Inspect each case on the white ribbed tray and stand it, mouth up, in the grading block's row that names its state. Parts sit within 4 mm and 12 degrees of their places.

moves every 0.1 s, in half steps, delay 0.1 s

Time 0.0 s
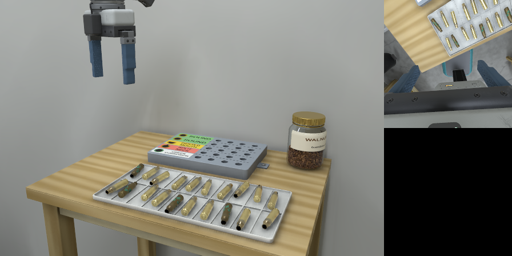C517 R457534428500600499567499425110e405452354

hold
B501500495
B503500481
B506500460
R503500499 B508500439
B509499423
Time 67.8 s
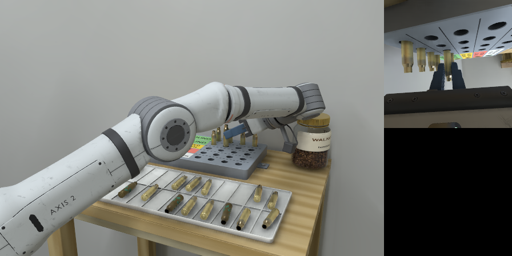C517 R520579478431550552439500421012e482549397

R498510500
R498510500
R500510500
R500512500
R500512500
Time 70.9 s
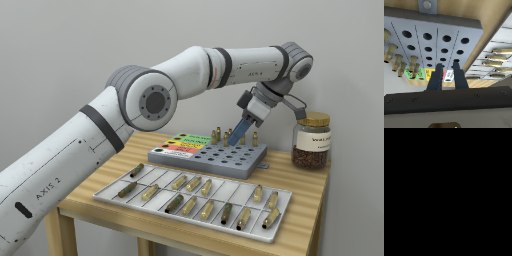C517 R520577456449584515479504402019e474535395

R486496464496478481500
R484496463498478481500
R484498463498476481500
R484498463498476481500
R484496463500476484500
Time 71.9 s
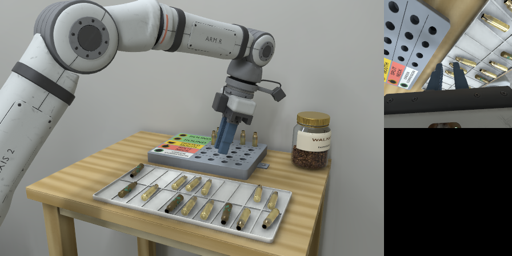C517 R511576437473596497523503403019e454511384

R482500465502472492500
R482500465501472496500
R482502465499472498500
R482504465498472500500
R482502465500470502500
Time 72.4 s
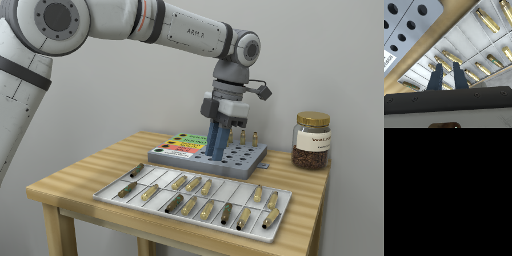C517 R507576428480598492546502411019e446504378

R480504464499472504500
R480504464497472505500
R479506466494472507500
R481506467492474508500
R481506467489474510500
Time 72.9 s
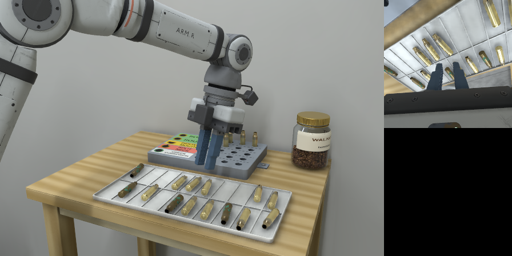C517 R501578419478596484567503426019e442501374

R481508467489474510500
R481510467487474509500
R482510465486476509500
R481512467486478509500
R484516472484478508500
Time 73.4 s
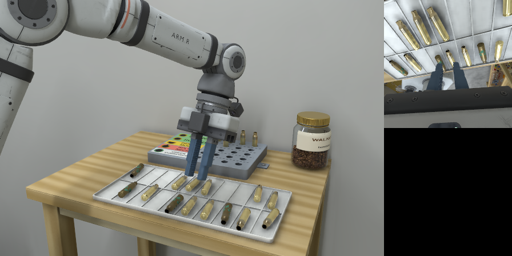C517 R497580411475592469582503442019e441500374

R488518474484478508500
R494518482482478508500
R498518489482478506500
R501514496483480504500
R500510500485484503500
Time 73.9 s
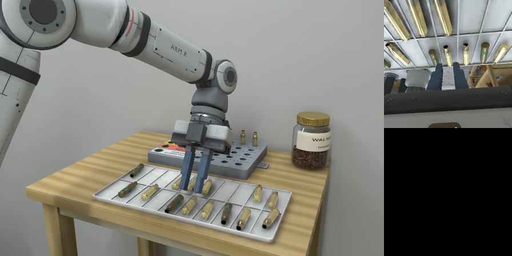C517 R495584406477584451591501459019e442502377

R502504500
R502500500498496500500
hold
hold
R500510500
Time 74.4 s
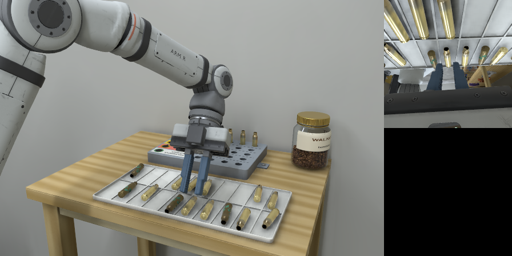C517 R495585406480581446594500465019e442503380

R498518500
R498522500
R500518500
R500514500
R500508500
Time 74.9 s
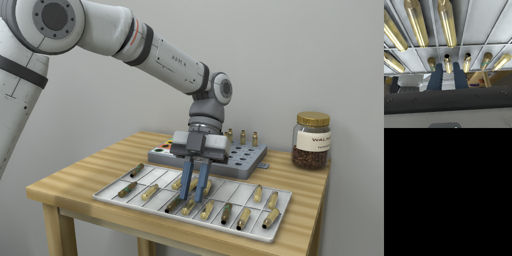C517 R495589406480581446594500465019e443504381

hold
R500500500
R500500500500500500490
hold
hold
hold
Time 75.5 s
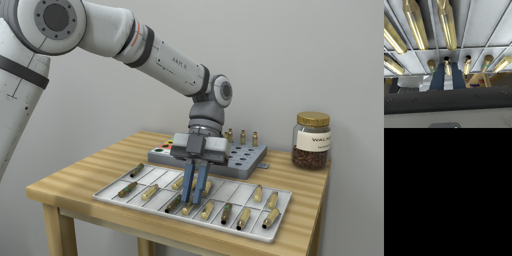C517 R495590406480581446594500465013e444504381

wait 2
R501490502506498499500
R503478505515496499500
R507466512525494498500
R513462524534492496500
R523458540538492495500
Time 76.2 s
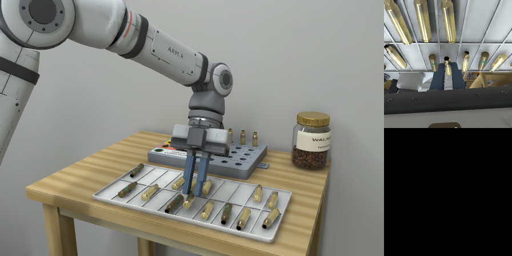C517 R496585408482588456595503468012e441502378

R530460554540492495500
R536468566540490495500
R539474569540490495500
R539478571540492495500
R540482573540492495500
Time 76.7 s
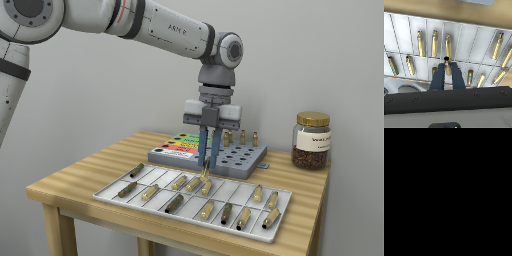C517 R504577423489599488597508478012e439500374

R540488575541490493500
R540492575541490493500
R538494575540492495500
R538494575540492495500
R537498577540490495500
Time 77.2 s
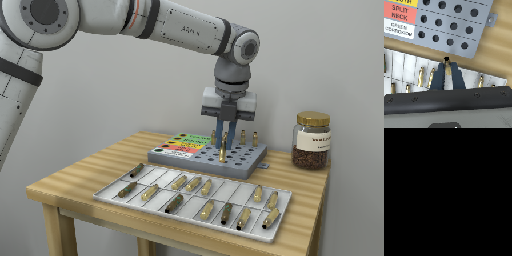C517 R514574442493597522599510489012e444502375

R535500576540490495500
R535504576540492495500
R533506576540492495500
R528510572540490495500
R525512568542490496500
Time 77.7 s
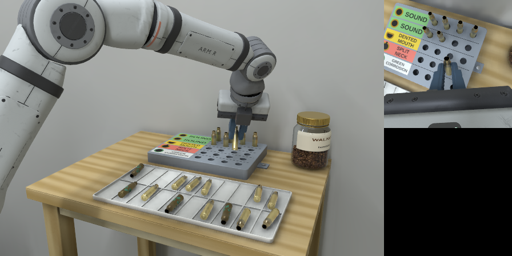C517 R524575462494584554600507500012e451507378

R518512556542492496500
R512514544540492495500
R505512532536492496500
R501510523530494497500
R500504510517496498500
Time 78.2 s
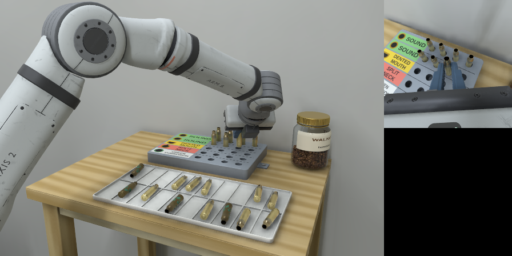C517 R527578474491562578600502510012e458511380

hold
hold
R498500500500500500500
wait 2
R500500500
R500504500
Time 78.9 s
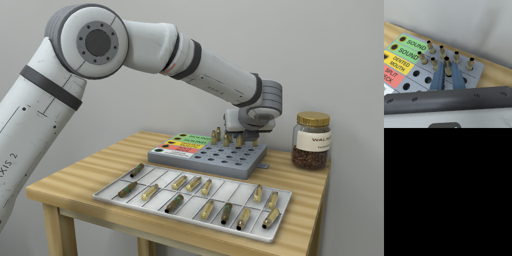C517 R527578475491558581599500511012e458512380

R500508500
R500512500
R500512500
R498512500
R498510500
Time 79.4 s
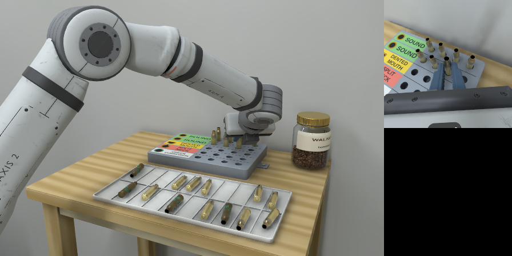C517 R527581475491558581599500511012e459513381

R500510500
R500510500
R500510498
R500510498
R500508500
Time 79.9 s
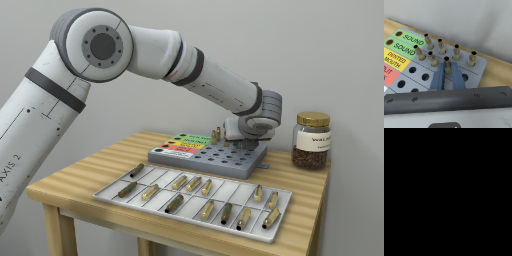C517 R527583475491558581599500511012e460513381

R500506500500500500510
R498502500500500500507
hold
hold
R500500500
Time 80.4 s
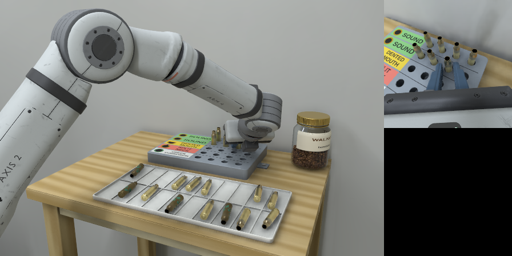C517 R527585475491558581599500511019e460514381

hold
hold
hold
R500492490498502500500
R501484478496506499500
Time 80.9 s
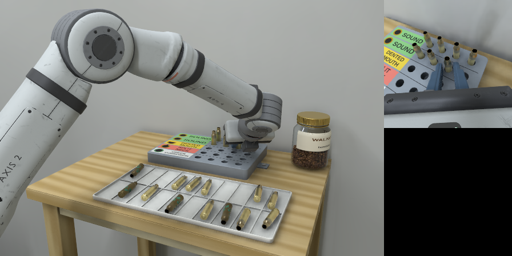C517 R527585475491558581599500511019e460514381

R503476462494512499500
R504474448490516500500
R504472431488518499500
R505472417486518499500
R504476404486520499500
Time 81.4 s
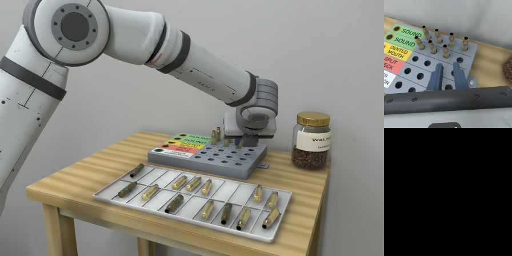C517 R528579462501564577600500499019e454507375

R505482402485520501500
R503486400487520501500
R503492400486518499500
R503496400486518499500
R503500400486518499500
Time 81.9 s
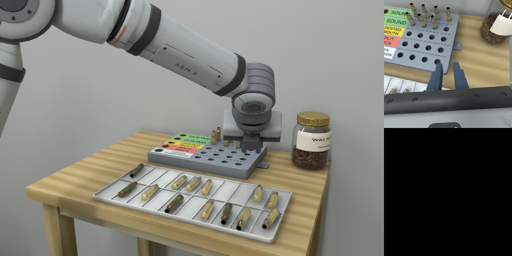C517 R529575436514573567598498482019e442498363

R503504400486520499500
R501508400486520499500
R501512402487518501500
R502516404487518501500
R503522410486520499500
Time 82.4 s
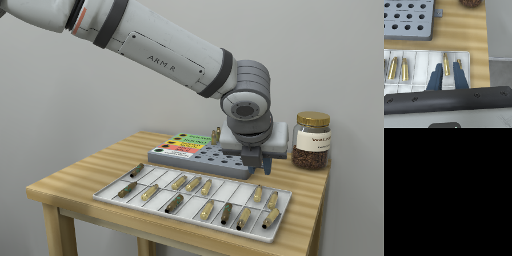C517 R529577410524579556594495466019e433494355

R501526420486520499500
R501528436486520499500
R501530453486518499500
R499526471488516499500
R499522485490514500500
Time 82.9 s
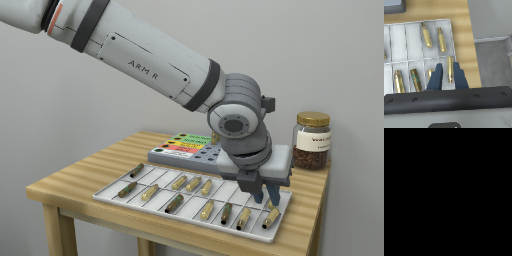C517 R529584393534585541587489451019e428493352

R501512496494510501500
hold
hold
hold
R500508498500500500497
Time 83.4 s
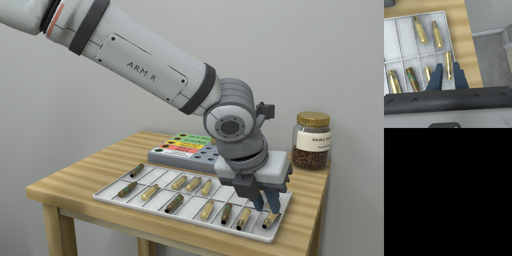C517 R529586392536586536584487447019e428493352

R503516497
R503520497
R502518499
R500514500
R502508500
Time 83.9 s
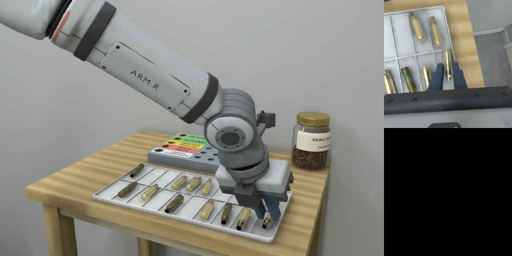C517 R530590392536586536584487447016e430493352

hold
R500500500
R500500500500500500493
hold
hold
hold
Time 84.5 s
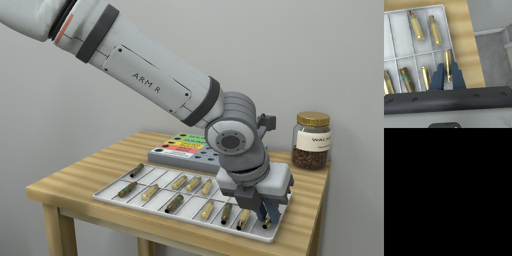C517 R530591392536586536584487447013e430493352

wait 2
R500490502499502506500
R500480502495506511500
R499472506491512520500
R500468510489518528500
R502460517486522532500
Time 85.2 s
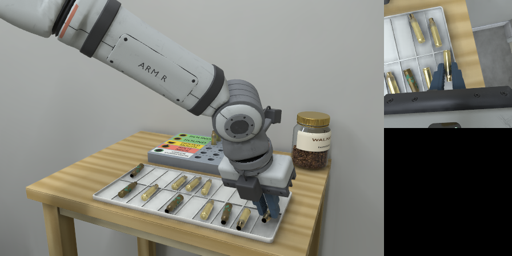C517 R530587392530590532582492444012e431494353

R503454523484524531500
R502450527485524529500
R503452531483526527500
R504454536482528524500
R503454540480530522500
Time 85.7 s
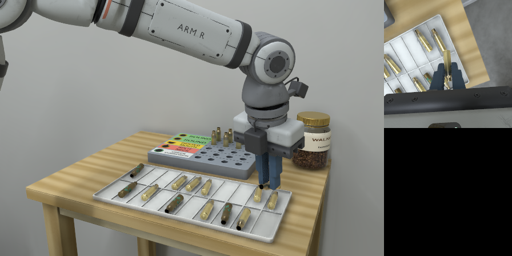C517 R531576398510598515569504428012e439497359

R502458542480532516500
R502460542479534509500
R502462546485536503500
R503464548490536498500
R505468548499538498500
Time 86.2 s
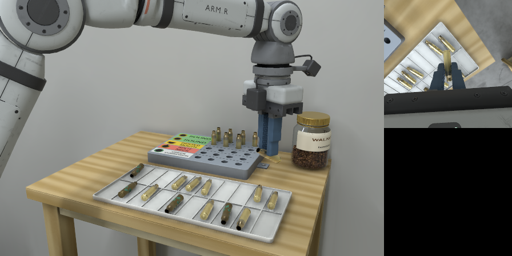C517 R532565409500600496545497411012e449502369

R504472552506540499500
R504478552512538503500
R503482556515536508500
R505490557515536514500
R507496559515534516500
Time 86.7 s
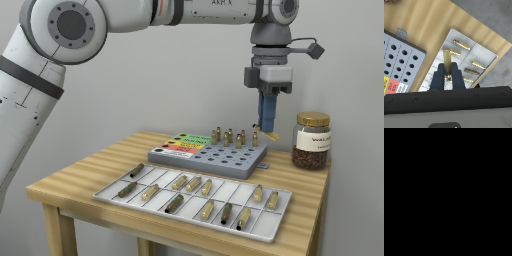C517 R533558423498600501512501401012e454507375

R505500559516532520500
R503504558515530522500
R505512557515530524500
R505516557515528524500
R503520556516528526500
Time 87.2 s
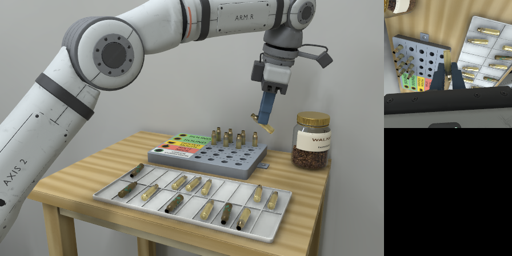C517 R534558438483597516482513403012e465517382

R502524554516528526500
R502528552514526528500
R502528552514526528500
R504532550513524530500
R503532550515524530500
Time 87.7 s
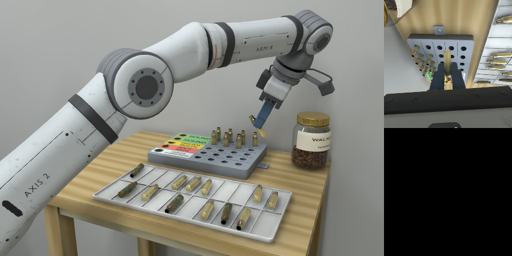C517 R535565452467588534455517412012e474529386

R503534550515524530500
R501532548515524530500
R500532543513524532500
R501530539513522532500
R500524533513522532500
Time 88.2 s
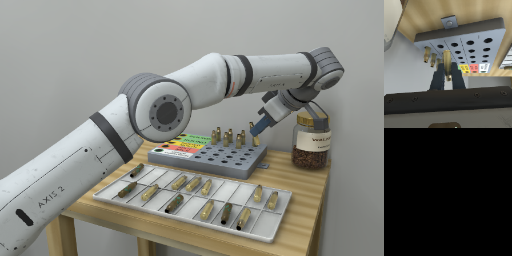C517 R535573464454572553434512426012e481538388

R500518527515522530500
R500512518514518528500
R499508512511514523500
R501504506505508514500
hold
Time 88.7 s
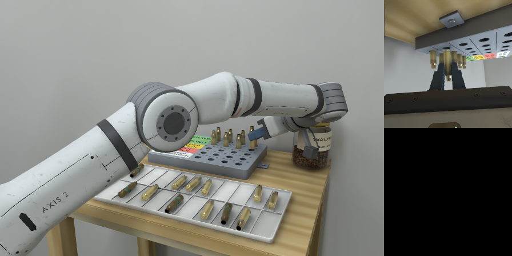C517 R536578470449552568420501439012e483541388

hold
hold
R498502500
R498506501
R498510501
R500512500
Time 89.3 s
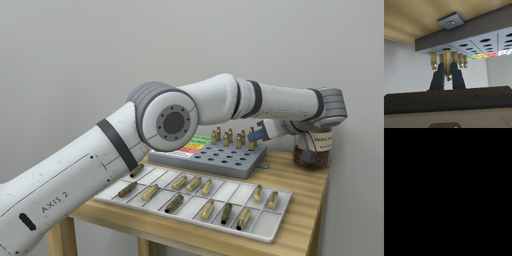C517 R535579471449551569420500441012e483541388

R500498500
hold
hold
hold
hold
hold
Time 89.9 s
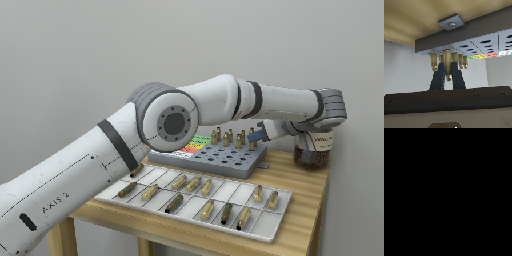C517 R535579471449551569420500440012e483541388

hold
R500498498
R500496498
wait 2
R500500500
R500502500
hold
R500502500
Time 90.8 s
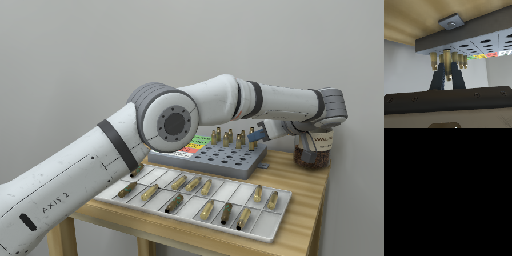C517 R536579471449551569420500440012e483541388

R500502500
R500504500
R498508500
R498510500501500502500
R500508500
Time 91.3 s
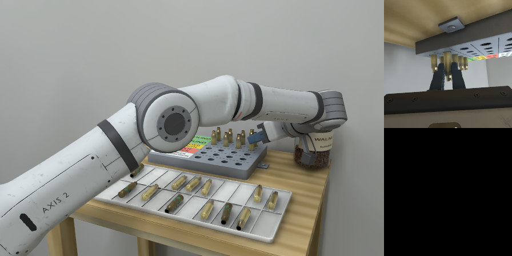C517 R535581471449551569420500441012e483541388

R500508498
R500508500
R498508500
R500510500
R500510500
